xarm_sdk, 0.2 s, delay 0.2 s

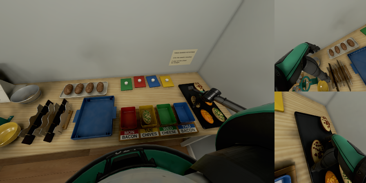R 359 -527 29, -1 -1 -100, 66 -75 0, 64, tips 15 -7 124, 15 100 125, 6 43 74, -10 41 66, -21 39 60. L 445 400 484, -1 0 -100, -100 0 1, 96, tips 15 12 123, 21 -106 124, 4 -106 125, -13 -107 122, -28 -104 102. Base. Head -12 50. Camera 80 -16 608, 62 -13 -77, -21 -98 0
right.set_servo_cartesian([358.8, -527.5, 29.1, -179.7, 0.8, 41.3])
right.set_gripper_position(565)
right.move_thumb(15.1, -7.0, 124.3)
right.move_index(15.2, 100.4, 125.2)
right.move_middle(6.5, 43.1, 73.9)
right.move_ring(-9.7, 40.5, 65.8)
right.move_little(-21.3, 38.6, 59.6)
left.set_servo_cartesian([445.2, 399.7, 484.0, 179.3, -0.1, -90.0])
left.set_gripper_position(850)
left.move_thumb(15.1, 12.0, 123.1)
left.move_index(21.1, -105.7, 124.2)
left.move_middle(4.0, -106.2, 125.3)
left.move_ring(-12.5, -106.9, 121.6)
left.move_little(-28.1, -104.4, 102.2)
base.move(0.0, 0.0, 0.0)
head.move(-12.0, 50.0)

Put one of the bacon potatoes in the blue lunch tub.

right.set_servo_cartesian([359.3, -527.8, 26.3, -179.9, 0.7, 41.4])
right.set_gripper_position(505)
right.move_thumb(15.1, -2.0, 124.3)
right.move_index(15.3, 94.4, 125.2)
right.move_middle(6.5, 43.1, 74.0)
right.move_ring(-9.7, 40.1, 65.4)
right.move_little(-21.1, 38.6, 59.7)
left.set_servo_cartesian([445.0, 399.9, 484.1, 179.3, -0.1, -90.0])
base.move(0.0, -0.1, 0.0)
